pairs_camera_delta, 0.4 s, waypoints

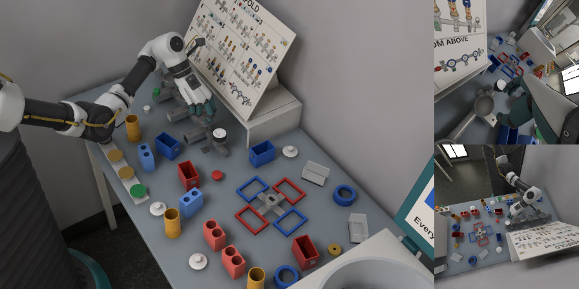R -49 -94 1496, 0 67 74, 70 53 -47, 49, tips 15 15 124, 24 79 126, 7 79 126, -10 40 66, -22 40 59. Base. Camera 1186, 0 -67 -74

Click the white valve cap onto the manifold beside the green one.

position x=-79 y=-35 z=+56 rotation rx=-0.1 ry=-7.1 rz=-7.7 grip=+1 thumb thumb_x=+0 thumb_y=+0 thumb_z=+0 index index_x=+0 index_y=+0 index_z=+0 middle middle_x=+0 middle_y=+0 middle_z=+0 ring ring_x=+0 ring_y=+0 ring_z=+0 little little_x=+0 little_y=-1 little_z=+1 | base forward=+0 left=+0 turn_left=+0.0
